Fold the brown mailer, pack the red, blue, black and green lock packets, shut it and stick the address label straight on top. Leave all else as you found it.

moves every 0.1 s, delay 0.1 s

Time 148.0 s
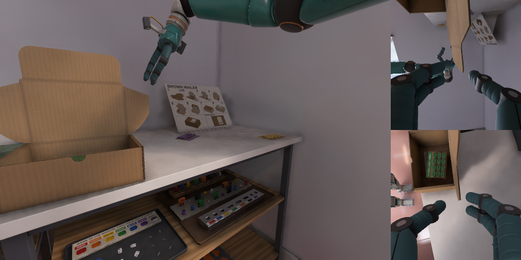C510 R471482371456588484459496591030t500476645i512523647m488523647e549453332 L398477327576510565437488576035t500529645i512477646m488477646e370462214

L504495521501500489500t500491499i500504499m500504499
Lt500501501i500497501m500497501
Lt500501501i500496501m500496501
Lt500503501
L501500501
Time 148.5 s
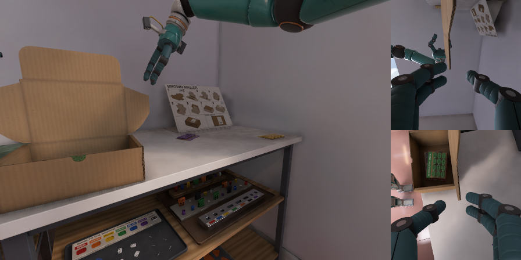C510 R471482371456588484459496591030t500476645i512523647m488523647e549453332 L399475334576498565435495576030t500524645i512478646m488478646e373468225

L510500505498498500500e500493499
L520499509497497499500
L522499511
L521500511
L519500511
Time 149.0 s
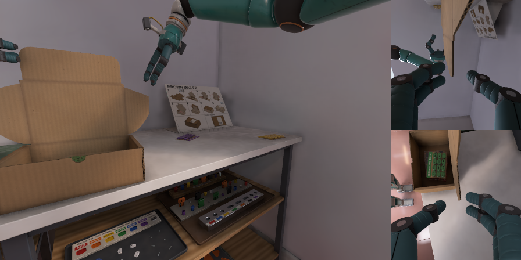C510 R471482371456588484459496591030t500476645i512523647m488523647e549453332 L407475338575499567433498575032t500525645i512476647m488476646e374467226

L517500509t500496500i500504500m500504500
L510500505i500505500m500505500
Lt500495500i500505500m500505500
Lt500496500i500505500m500505500
Lt500496500i500505500m500505500
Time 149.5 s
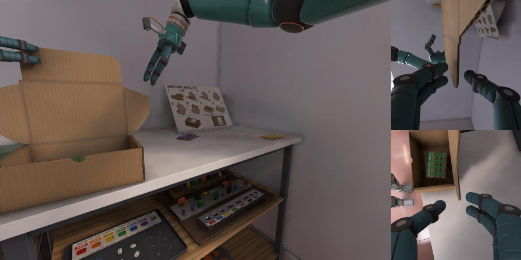C510 R471482371456588484459496591030t500476645i512523647m488523647e549453332 L413475341575499567433498574022t500520645i512481647m488481647e375467228

Lt500496500i500505500m500505500
Lt500496500i500505500m500505500
Lt500496500i500505500m500505500
Lt500496500i500505500m500505500
Lt500496500i500505500m500505500
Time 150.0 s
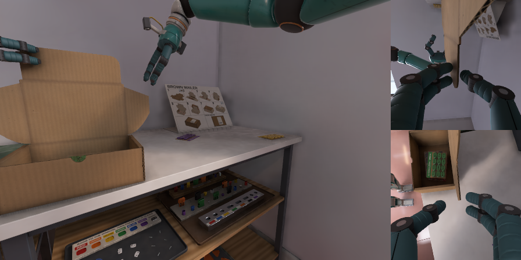C510 R471482371456588484459496591030t500476645i512523647m488523647e549453332 L413475341575499567433498575009t500514645i512488647m488488647e375467228

Lt500496500i500505500m500505500
Lt500496500i500506500m500505500
Lt500496500i500502500m500504500
Lt500495498i500505498m500504498
Lt500486492i500512493m500511494
Lt500477486i500519489m500517490
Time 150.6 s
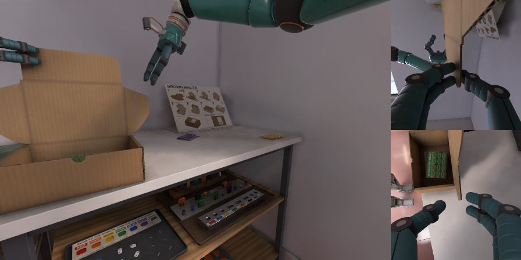C510 R471482371456588484459496591030t500476645i512523647m488523647e549453332 L413475341575499567433498574001t500510646i512492647m488493647e375467228

L500500499502500501500t500476485i500519489m500518490
L502501495510504506500t500476486i500519490
L505502491518507512500
L506503490521509515500
L505504491522510516500
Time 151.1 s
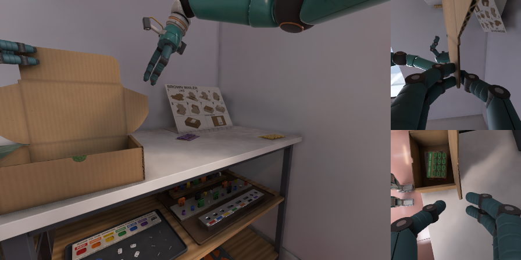C510 R471482371456588484459496591030t500476645i512523647m488523647e549453332 L414475339578497562439481577000t500509644i512493646m488495645e375470229

L504506492522510517500
L504507493521509518500
L503509494519509519500t500477487i500522489m500514493e505496511
L503510495518510521500
L502511496517509522500
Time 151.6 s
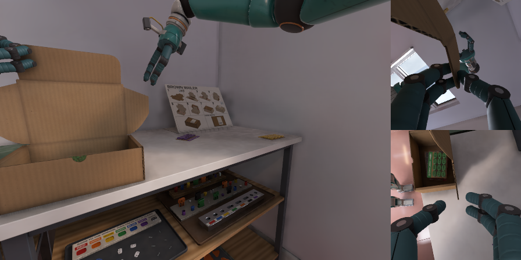C510 R471482371456588484459496591030t500476645i512523647m488523647e549453332 L417477334589502546466436569000t500509644i512491647m488497645e377471234

L502512497516508523500
L502512497516507524500
L502511497516506524500
L502511498516505524500m500516491
L502511498516503524500
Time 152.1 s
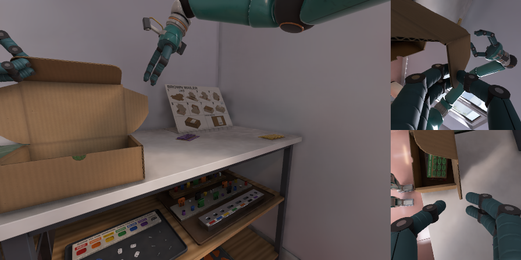C510 R471482371456588484459496591030t500476645i512523647m488523647e549453332 L418482331589527537508412546000t500508644i512493647m488495646e379466236

L501512498516501524500
L501512499517500523500e492488482
L501512500519500522500t500480489i500522488m500519490e492490480
L500512500519499520500e492495479
L500507500512499512500e495497486
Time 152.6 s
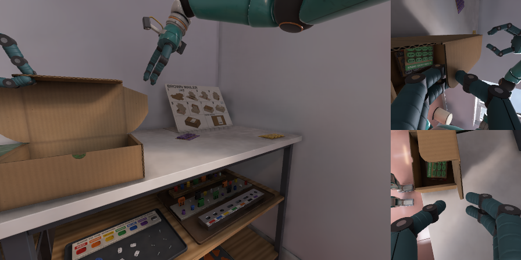C510 R471482371456588484459496591030t500476645i512523647m488523647e549453332 L419487331574549547547413516000t500507643i512492647m488494647e375460229

L499503500503499503500
L499497502492500493500
L498492503483500485500
L498490503480500480500
L498490503480499479500
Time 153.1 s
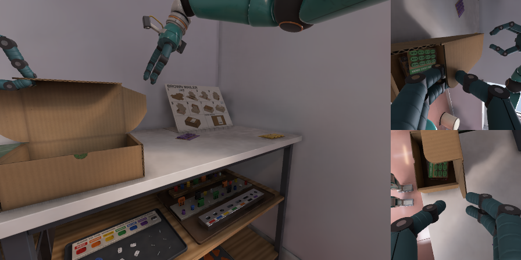C510 R471481371456588484459496591030t500476645i512523647m488523647e549453332 L419487331574549546547413517000t500507643i512492647m488494647e375460229

L498491503481498478500
L497491503483497477500
L497492504484496476500
L497493504484495477500
L497493504484493477500t500481490m500520489e500509500
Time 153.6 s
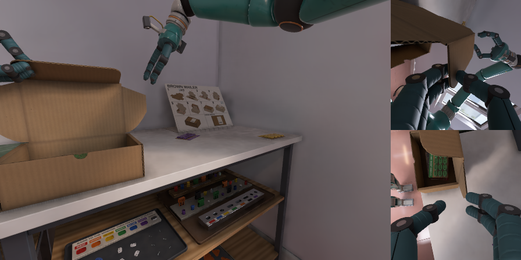C510 R471481371456588484459496591030t500476645i512523647m488523647e549453332 L418481332589527536507413548000t500507643i512493647m488494647e379466238

L498494504485493479500t500485493i500517491m500516492
L499496502490496487500t500495498i500506498m500505498
L500499501t500500499i500499500m500499500
Lt500501499i500497500m500498500
Lt500502500i500496500m500497500
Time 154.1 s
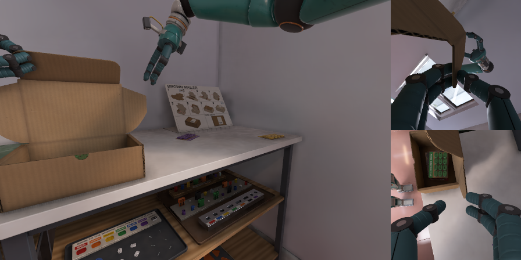C510 R471482371456588484459496591030t500476645i512523647m488523647e549453332 L417479334591509540478427565000t500509644i512493647m488493647e379470237

Lt500503500i500496500m500496500
Lt500511501i500490500m500489500
hold
Lt500506501m500493500
hold
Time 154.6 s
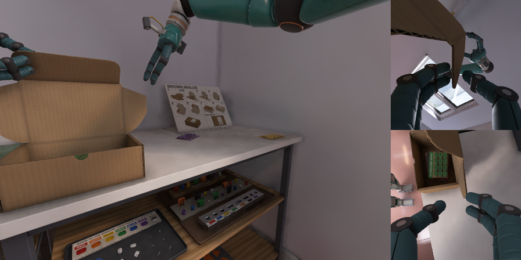C510 R471482371456588484459496591030t500476645i512523647m488523647e549453332 L417479334591509540479427565020t500519645i512482647m488483647e379470237

L497500499t500504501i500496500m500495500
L485498492i500496500
L472497484502500502500
L470497484512501513500t500502500
L475497488522502525500
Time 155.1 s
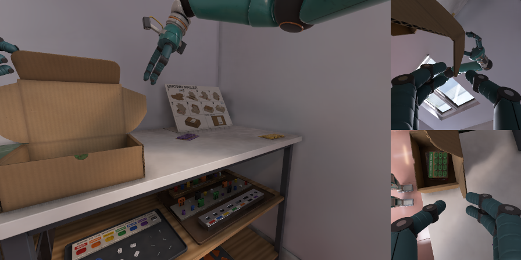C510 R471482371456588484459496591030t500476645i512523647m488523647e549453332 L409478329591511541482424562029t500523646i512477647m488477647e378469235

L482496492527505531500
L487497495529508534500e498480494
L488497496529511536500
L489497496528514536500
L489497496525517535500
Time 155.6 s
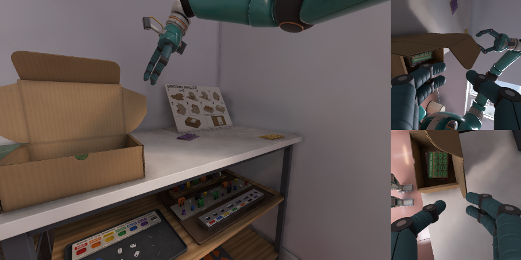C510 R471482371456588484459496591030t500476645i512523647m488523647e549453332 L399477326580543542541410514030t500524646i512477647m488477647e376461231

L490498497524519535500
L493501499522522535500
L496504501520524535500
L499505504519527534500e505486506
L501507505517529534500
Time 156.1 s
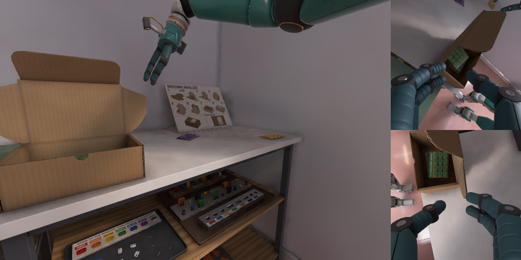C510 R471482371456588484459496591030t500476645i512523647m488523647e549453332 L395478325557572539580460456030t500524646i512477647m488477647e377453231

L502508505513530533500
L501508504510529530500
L501504503506519519500
L500501501
hold
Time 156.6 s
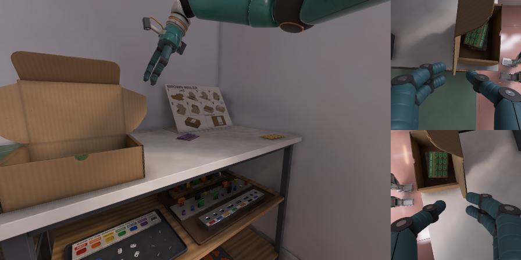C510 R471482371456588484459496591030t500476645i512523647m488523647e549453332 L395482327535588533558507419030t500524646i512477647m488477647e381449236

hold
R488506502504499492500 L506506503493493505500
R476512502507498486500 L511512506487487509500
R477517500506498489500 L512518508490489508500
R486522499503499495500 L508522507495494504500
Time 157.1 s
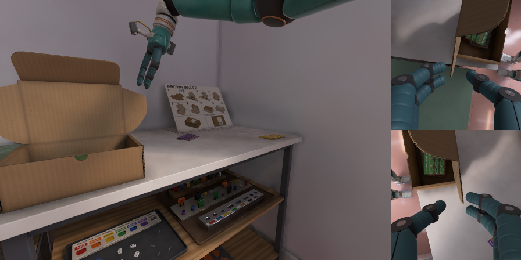C510 R465486371468594488456496590030t500476645i512523647m488523647e540451331 L398486328524594526567503426030t500524646i512477647m488477647e384447240

R491523498 L507523506
R493520497t500504500i500496500m500495500 L505520505t500496500i500505500m500505500
R496512498i500495500m500494500 L502512503500500500500t500495500i500506500m500506500
R498504500500500500500t500504500i500495500 L501504501t500495500i500506500m500506500
R500500500t500504500i500495500m500494500 L501500500t500495500i500506500m500506500
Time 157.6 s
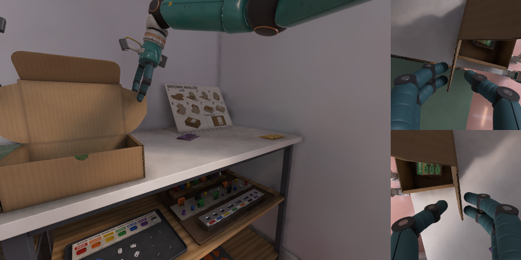C510 R461495370470595490456496590023t500479645i512519647m488519647e536455331 L400495331521595524569503428022t500520646i512481647m488481647e385450243

Rt500504500i500495500m500494500 Lt500495500i500506500m500506500
Rt500504500i500495500m500494500 Lt500495500i500506500m500506500
Rt500504500i500495500m500494500 Lt500495500i500506500m500501500
Rt500504501i500495500m500494500 Lt500495500i500506499m500499499
Rt500504501i500494500m500494500 Lt500495500i500506499
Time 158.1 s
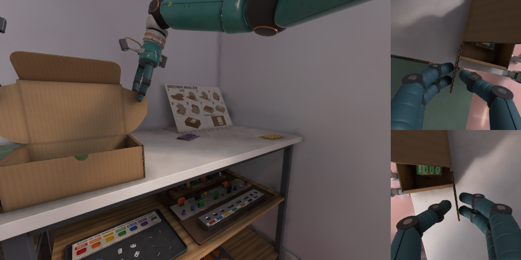C510 R461495371470595490456496590009t500485645i512512647m488511647e535455331 L400495331521595524569503428008t500513646i512490647m488486647e385450243

Rt500505500i500494500m500494499 Lt500495500i500506500
Rt500506499i500494499m500500499 Lt500495500i500504500
Rt500502499i500498499m500498499 Lt500496498i500502498m500503499
Rt500508496i500495497m500492496 Lt500489494i500509495m500509497
Rt500515492i500489494m500485493 Lt500483490i500515492m500514495
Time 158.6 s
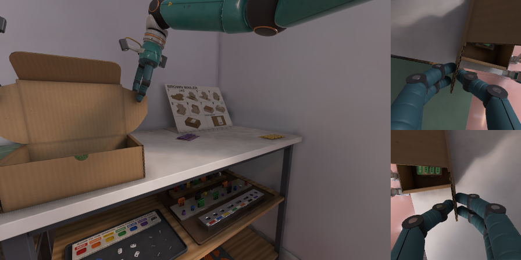C510 R461495371470595490456496589001t500489646i512507646m488508647e535455331 L400495331521595524569503428001t500508645i512493647m488487646e385450243

R501500499500502500500t500520489i500485492m500481491 L500500499t500482489i500517491m500514494
R504501493501510501500m500482492 L502500496502496501500t500482490
R507502486502521503500i500487494m500483492 L506501492505490502500i500517492
R508503479502531505500 L512502487506478501500t500483491
R507505476501537507500 L517503485506466498500e488490474
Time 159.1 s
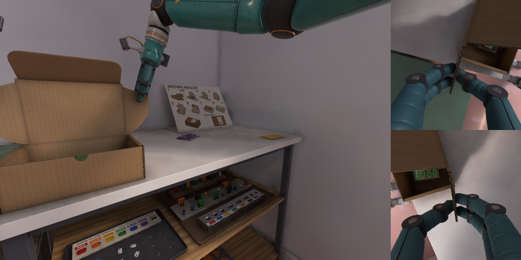C510 R463495367466594499477492597000t500491645i512505645m488506646e544456332 L402496329516594530577508437000t500506644i512494646m488489645e383449239

R504506475499538509500 L520505487507462495500e492489479
R501507475498538510500 L522506490508462494500e496490486
R497508477498538511500 L523506493509462493500
R495509478498537512500 L523507496510463493500
R492509479498537513500e495513502 L522508499511463493500e504508513
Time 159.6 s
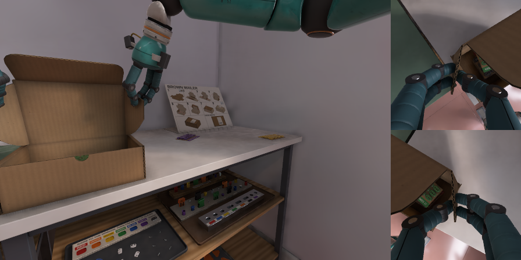C510 R464497356459587527548495588000t500491645i512506646m488505646e561456332 L411498323494587548600504504000t500506644i512493646m488490645e378444229

R490509482499538514500e485517503 L522508502512463493500i500519491e508512522
R489509483500536514500 L521508503513464494500
R492511485503528514500i500485493 L518510501513471496500
R495513487506520513500 L515512499514480499500i500520490m500510496
R499515488508512512500 L512515496515489503500
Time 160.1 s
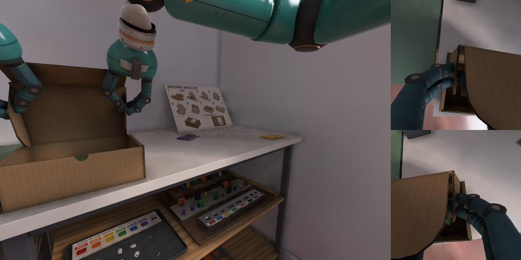C510 R461501347462575554589513544000t500491645i512506646m488505646e556462333 L420501322469576557579487560000t500506644i512492647m488491644e382448239

R502517490510504510500 L509516494514496506500
R505518492513497507500 L506517493512502508500e502508505
R506517494514492503500 L503516493508508511500
R508513497514486496500 L499513492503515515500
R508510500513483492500 L496510493499517516500t500489494i500514494m500506497
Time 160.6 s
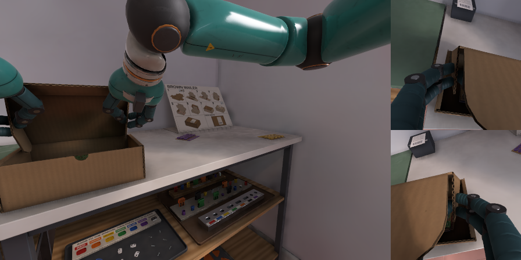C510 R464508343453556568587514548000t500491645i512506646m488505646e558471333 L423508318460556573582485556000t500506644i512492646m488491645e383453242

R504506501507489494500 L497505497498511510500t500497499i500503499m500501500
Lt500501500i500499500m500499500
Lt500502500i500498500m500498500
R498501500500499499500 Lt500503500i500497500m500497500
Lt500507500i500494500m500495500
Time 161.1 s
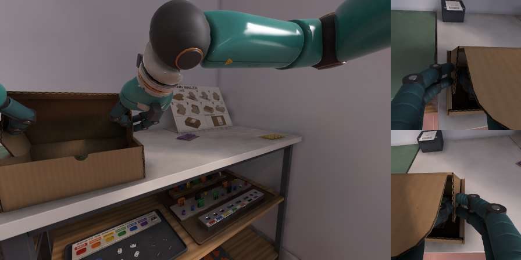C510 R466510343448553567581504559000t500491645i512506646m488505646e564470333 L422510316464552577589496545002t500508645i512489647m488489645e381454238

L500501501t500508501i500493500m500491501
Lt500507500i500494499m500492501
Lt500504500i500498500m500496501
Lt500502500m500501501
L500499498t500508500i500494500m500496500
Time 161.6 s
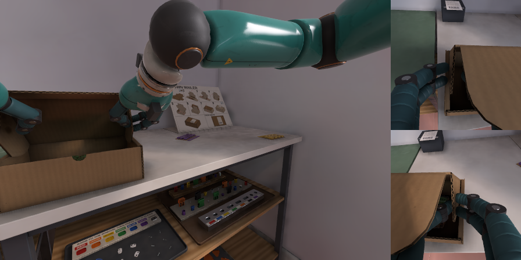C510 R465509343448553567580504560000t500491645i512506645m488505646e564470333 L422510316464553577589496545019t500517645i512482646m488480646e381454239

L503495492t500516500i500486500m500487500
L506490487t500522500i500478500m500479500
L507489485t500525500i500474500m500474500
L501491484499498500500t500524500i500476500m500476500e499491496
L484496483498493499500t500516500e495493489
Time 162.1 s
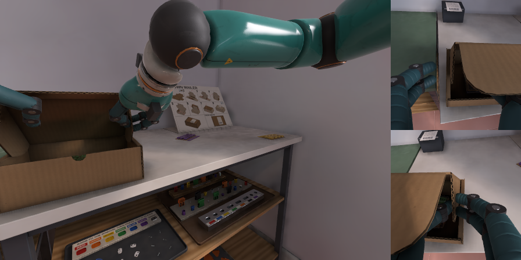C510 R465509343448553567580504560000t500491645i512506645m488505646e564470333 L425506310464553577589496545068t500543646i512458647m488457647e381452238

L469501485498491497500e488496475
L462502491498499492500e479495450
L463502498498509488500m500499500
L469499504500515486500
L476499508501519486500
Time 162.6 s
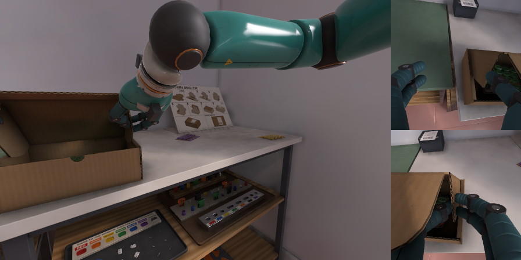C510 R465510343448553567580504560000t500491645i512505645m488505646e564470332 L408506306472560575589486544093t500556645i512447647m488446647e373449217

L478498510501520486500
L481498510501519487500
L487497509501514490500
L492498508501509493500e502492498
L495500506500507495500e502492502
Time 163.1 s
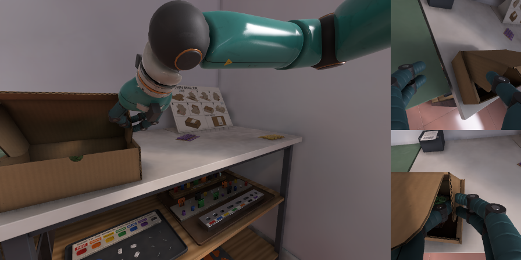C510 R465510343448553567580504560000t500491645i512505645m488505646e564470333 L399505310510561579592465516092t500556646i512447647m488446647e371447197

L495500505500507495500e502494503
L494500505500507495500e500500502
L494500507500506495500e499504505
Ri500487494 L494501509500507494500e497512506
L495501511500509494500
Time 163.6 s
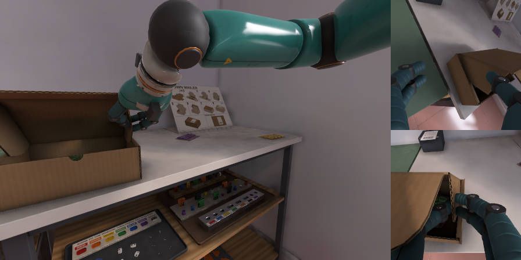C510 R465509343448553567580503560000t500490645i512505645m488505646e564470333 L396505314525559577590456504092t500556646i512447647m488446647e371445199

L496502511500510493500
L497501513500510492500
L498503522499513489500
L501504531499517486500
L509506537498517485500
